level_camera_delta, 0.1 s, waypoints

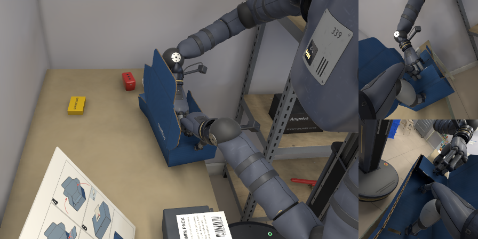R 52 709 846, -6 100 -4, 26 -3 -97, 96, tips 16 -13 122, 24 106 124, 6 106 125, -10 40 67, -21 39 59. L 96 644 717, -14 96 25, 34 29 -89, 42, tips 15 -19 124, 23 -75 125, 6 -77 125, -10 -40 61, -21 -40 55. Base. Camera 723, 5 63 78, 100 -8 0

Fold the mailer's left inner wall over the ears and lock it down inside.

R501516504503501498494t503506502i500500500m499488503r500500500l500500500 L498511500492500495497t501496500i500502500m500501500r500499500l500500500 B500500500
